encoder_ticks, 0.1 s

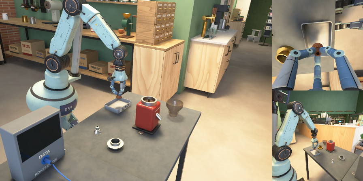R joints -16 8 120 -5 42 -124, 362 106 98, 0 -1 -100, -80 60 0, 12, tips 0 -14 145, 12 7 145, -13 7 146. Torso joints 157. Base. Camera 1003 -848 626, -44 80 -40, 86 50 5
1865,2143,3409,1991,2521,640,12,0,-14,145,12,7,145,-13,7,146,157,0,0,2048

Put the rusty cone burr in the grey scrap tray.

1865,2147,3413,1991,2513,640,9,0,7,134,-13,-7,126,14,-9,126,157,0,0,2048
